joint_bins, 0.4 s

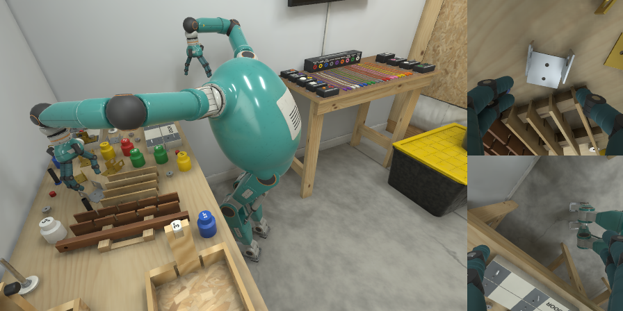R joints 133 85 -72 127 -57 98 75, 355 -200 1061, 0 0 -100, -100 1 0, 126, tips 0 -75 146, 12 74 147, -12 74 147. L joints 91 116 -75 93 -72 92 -81, 359 578 939, -17 1 -99, 17 -99 -4, 72, tips 0 45 146, 12 -44 147, -12 -44 147. Torso joints 400. Base. Camera -387 948 1443, 36 -73 -57, -92 -40 -7

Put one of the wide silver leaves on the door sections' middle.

128 128 128 128 128 128 128 255 128 128 128 128 128 128 128 128 128 120 127 121 133 128 112 129 148 128 128 128 128 128 128 128 128 128 128 128 128 128
